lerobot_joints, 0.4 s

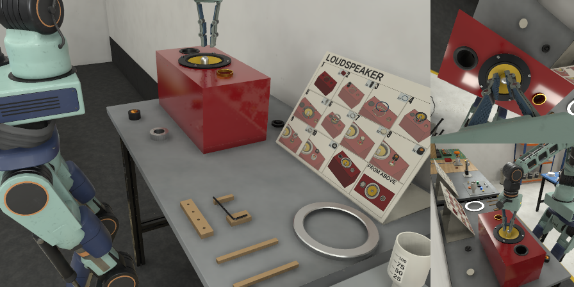R joints -44 37 -38 91 24 61 135, 534 160 260, -1 -1 -100, 71 -70 0, 17. Torso joints 396. Base. Camera 16 -979 549, 38 80 -47, 90 -43 0
{"j1.pos": -44.1, "j2.pos": 36.5, "j3.pos": -37.6, "j4.pos": 91.2, "j5.pos": 23.8, "j6.pos": 61.1, "j7.pos": 134.6, "grip.pos": 12, "t1.pos": 396.3, "forward.pos": 0.0, "left.pos": 0.0, "turn_left.pos": 0.0}

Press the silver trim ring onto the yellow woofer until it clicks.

{"j1.pos": -41.0, "j2.pos": 42.5, "j3.pos": -33.1, "j4.pos": 82.7, "j5.pos": 24.5, "j6.pos": 62.1, "j7.pos": 127.1, "grip.pos": 13, "t1.pos": 396.4, "forward.pos": -0.1, "left.pos": -0.2, "turn_left.pos": 0.0}
